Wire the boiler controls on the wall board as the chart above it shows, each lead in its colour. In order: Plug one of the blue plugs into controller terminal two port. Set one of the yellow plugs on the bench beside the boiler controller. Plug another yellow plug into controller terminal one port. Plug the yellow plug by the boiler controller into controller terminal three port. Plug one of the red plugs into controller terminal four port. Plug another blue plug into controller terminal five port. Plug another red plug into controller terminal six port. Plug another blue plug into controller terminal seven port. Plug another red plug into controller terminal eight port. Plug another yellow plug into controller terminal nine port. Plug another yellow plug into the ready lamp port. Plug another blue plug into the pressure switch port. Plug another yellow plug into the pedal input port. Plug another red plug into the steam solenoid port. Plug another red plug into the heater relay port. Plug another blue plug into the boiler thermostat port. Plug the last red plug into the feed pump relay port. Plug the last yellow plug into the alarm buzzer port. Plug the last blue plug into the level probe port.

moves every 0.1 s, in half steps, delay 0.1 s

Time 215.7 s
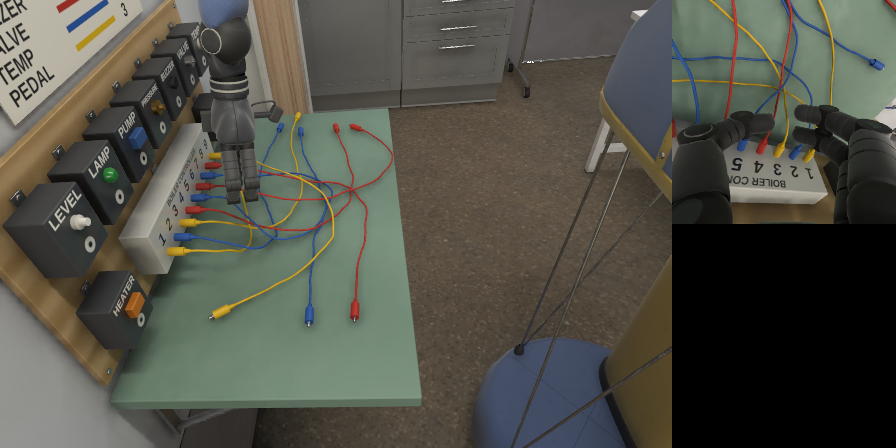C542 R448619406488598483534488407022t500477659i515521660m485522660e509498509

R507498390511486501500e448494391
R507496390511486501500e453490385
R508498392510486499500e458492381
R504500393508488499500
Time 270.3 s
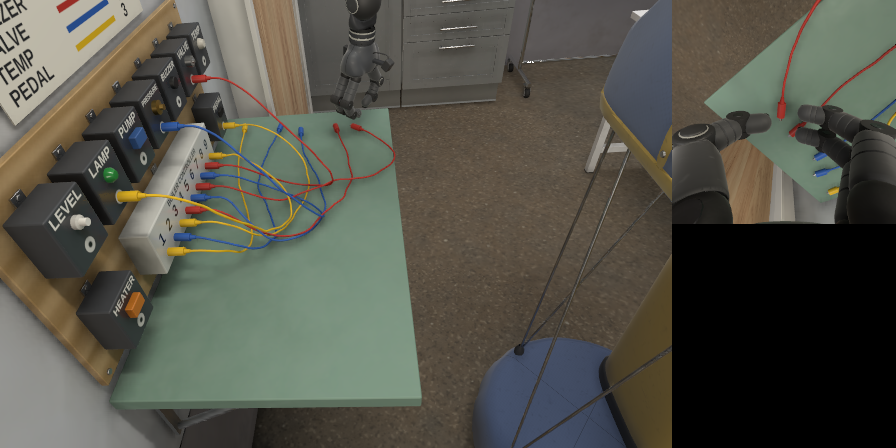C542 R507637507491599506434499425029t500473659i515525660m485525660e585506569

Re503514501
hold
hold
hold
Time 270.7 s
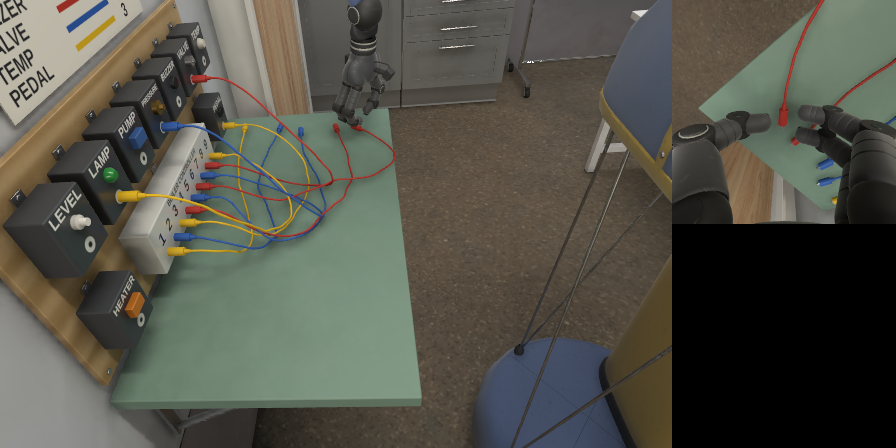C542 R507640507492599507434500425029t500473659i515525660m485525660e585510569

hold
hold
hold
R499512498500502500500t500504500i500496500m500496500e498518501
R497528499500506500500t500504499i500498499m500499499e498528501
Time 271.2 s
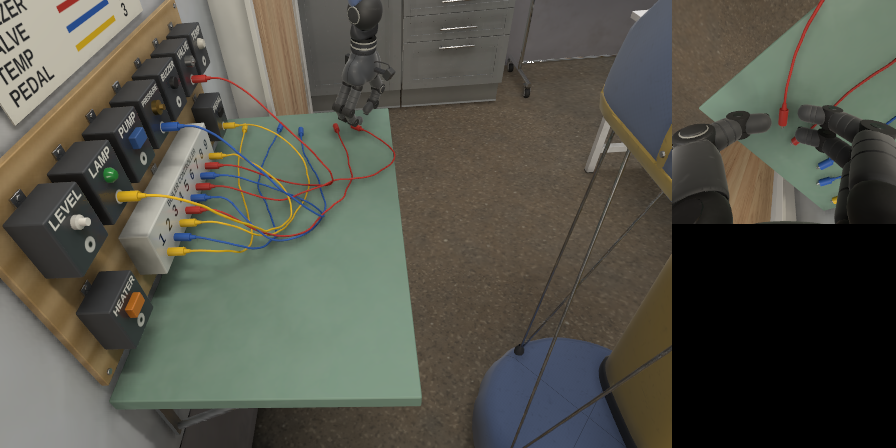C542 R507640507492599507434500425029t500473659i515525660m485525660e585510569

R500536500t500507497i500496498m500496498e496526499
R499534498500502500500t500501500i500499500m500499500
R499526498t500503498i500496499m500496499
R501522497t500507497i500493498m500493498
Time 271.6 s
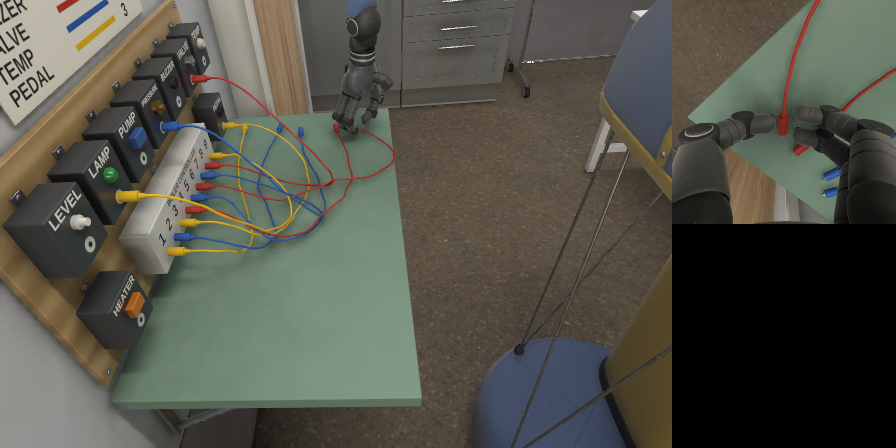C542 R507648508493599507432500427020t500479657i515522659m485522659e582514569

R501512497t500500501i500499500m500500501
R503502497t500496503i500502502m500502502
hold
Rt500502501i500499502m500497501
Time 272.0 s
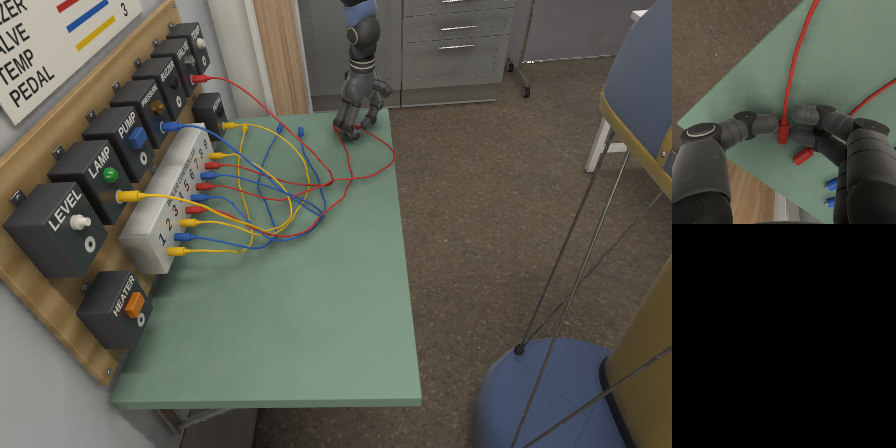C542 R506651508493599507432500427016t500480657i515518658m485520659e581515568

Rt500505501i500497502
Rm500495500
Rt500504500i500497501m500495500
Rt500503500i500496501m500495500
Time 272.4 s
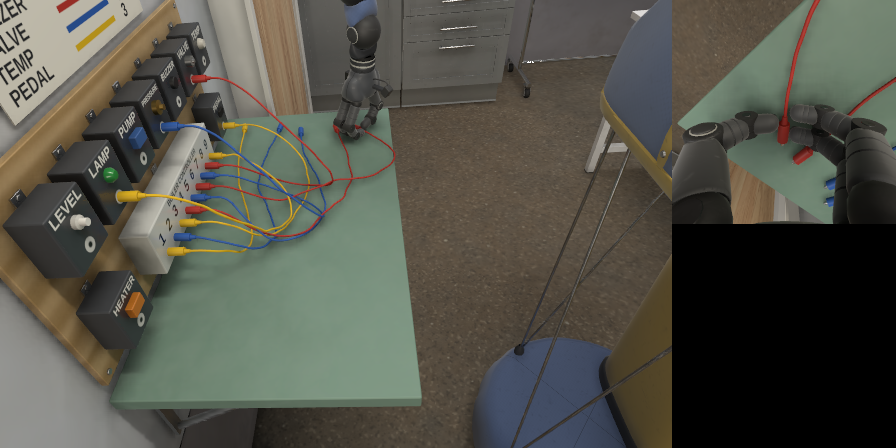C542 R506651507492599507432500427011t500483659i515516659m485517660e582515569

Rt500498500m500500499
Ri500496501m500501499
Ri500496501
Ri500496501
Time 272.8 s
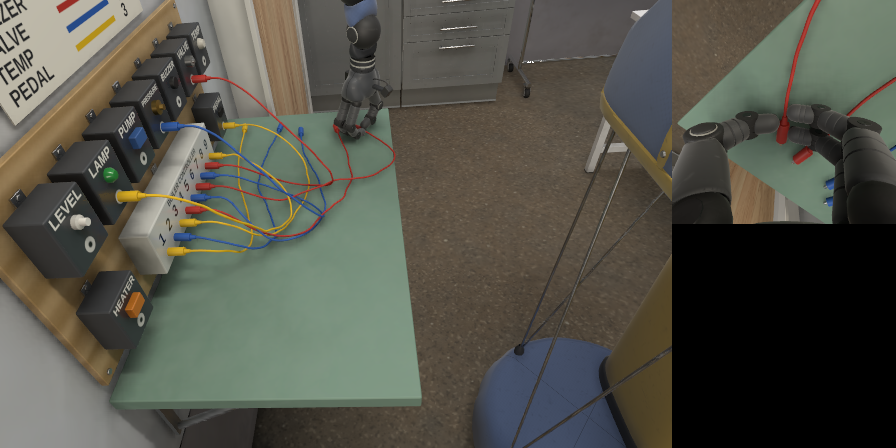C542 R506651507492599507432500427009t500482659i515512659m485516660e582515569

Ri500496501
Ri500496501
Ri500496501
Ri500496501
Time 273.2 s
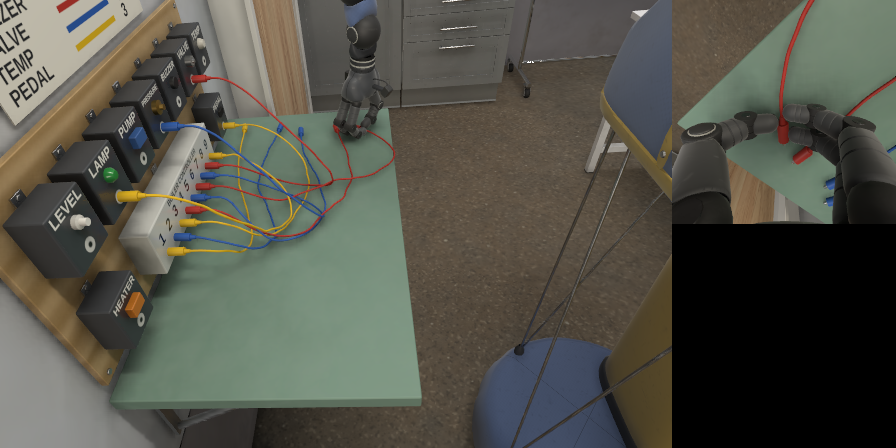C542 R506651507492599507432500427008t500481659i515507659m485517660e582515569

Rt500503499i500499500m500499500
Rt500508497i500497498m500495498
Rt500512494i500494496m500491496
Rt500513493i500492495m500490495
